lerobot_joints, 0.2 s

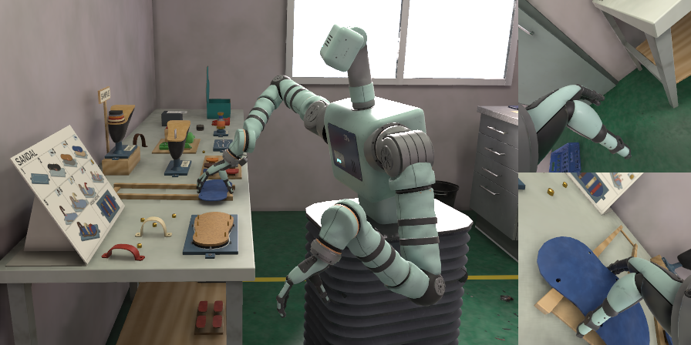R joints 43 106 -59 136 49 -59 108, 419 -383 15, 2 -1 -100, 96 -27 2, 81, tips 12 -16 101, 18 94 102, 3 94 104. L joints 6 19 26 137 79 -134 48, 367 359 -12, -13 0 -99, -99 0 13, 81, tips 13 10 103, 18 -89 104, 3 -90 105. Torso joints 167. Base. Camera 722 1275 548, -26 -93 -27, -96 26 1
{"right_j1.pos": 43.4, "right_j2.pos": 106.5, "right_j3.pos": -59.2, "right_j4.pos": 135.9, "right_j5.pos": 49.3, "right_j6.pos": -58.7, "right_j7.pos": 108.4, "right_grip.pos": 100, "right_thumb_x.pos": 12.4, "right_thumb_y.pos": -15.8, "right_thumb_z.pos": 101.2, "right_index_x.pos": 17.8, "right_index_y.pos": 94.2, "right_index_z.pos": 101.7, "right_middle_x.pos": 3.4, "right_middle_y.pos": 94.0, "right_middle_z.pos": 103.7, "left_j1.pos": 6.1, "left_j2.pos": 18.9, "left_j3.pos": 26.3, "left_j4.pos": 137.3, "left_j5.pos": 79.4, "left_j6.pos": -133.8, "left_j7.pos": 47.7, "left_grip.pos": 100, "left_thumb_x.pos": 12.7, "left_thumb_y.pos": 10.3, "left_thumb_z.pos": 103.3, "left_index_x.pos": 17.8, "left_index_y.pos": -89.1, "left_index_z.pos": 104.3, "left_middle_x.pos": 3.4, "left_middle_y.pos": -89.5, "left_middle_z.pos": 105.2, "t1.pos": 167.5, "forward.pos": 0.0, "left.pos": 0.0, "turn_left.pos": 0.0}

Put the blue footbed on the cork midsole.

{"right_j1.pos": 43.4, "right_j2.pos": 106.5, "right_j3.pos": -59.2, "right_j4.pos": 136.0, "right_j5.pos": 49.1, "right_j6.pos": -58.7, "right_j7.pos": 108.5, "right_grip.pos": 100, "right_thumb_x.pos": 12.5, "right_thumb_y.pos": -7.7, "right_thumb_z.pos": 103.8, "right_index_x.pos": 17.8, "right_index_y.pos": 92.7, "right_index_z.pos": 101.7, "right_middle_x.pos": 3.4, "right_middle_y.pos": 89.5, "right_middle_z.pos": 104.3, "left_j1.pos": 6.1, "left_j2.pos": 18.9, "left_j3.pos": 26.3, "left_j4.pos": 137.3, "left_j5.pos": 79.4, "left_j6.pos": -133.9, "left_j7.pos": 47.8, "left_grip.pos": 100, "left_thumb_x.pos": 12.7, "left_thumb_y.pos": 10.3, "left_thumb_z.pos": 103.3, "left_index_x.pos": 17.8, "left_index_y.pos": -89.1, "left_index_z.pos": 104.3, "left_middle_x.pos": 3.4, "left_middle_y.pos": -89.5, "left_middle_z.pos": 105.2, "t1.pos": 167.4, "forward.pos": 0.0, "left.pos": -0.1, "turn_left.pos": 0.0}
